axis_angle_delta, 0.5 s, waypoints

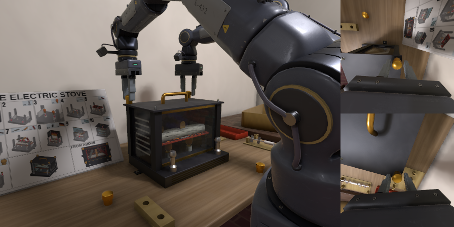R 624 -111 246, 0 0 -100, 93 38 0, 36. L 626 171 246, 0 0 -100, 100 -5 0, 36. Base. Camera -1 492 311, 77 -62 -18, -63 -78 -1

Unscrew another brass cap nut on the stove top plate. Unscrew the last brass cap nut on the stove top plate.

right position: 0.0 0.0 -0.1; rotation: 0.00 0.00 -1.00 65.9
left position: 0.0 0.0 0.0; rotation: 0.00 0.00 -1.00 65.3
base: 0.0 0.0 0.0
